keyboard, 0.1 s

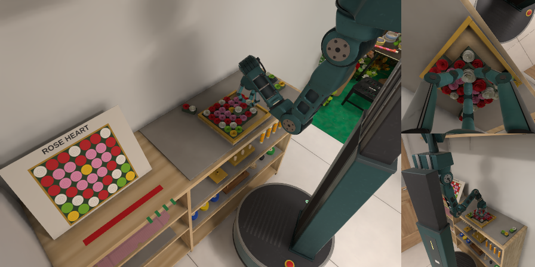R 219 861 944, -1 100 1, -53 0 -85, 25, tips 0 -20 152, 19 11 152, -17 10 152. Base. Camera 1731, 0 76 65, 100 0 0

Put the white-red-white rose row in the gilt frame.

> d6 f2 s12 x15
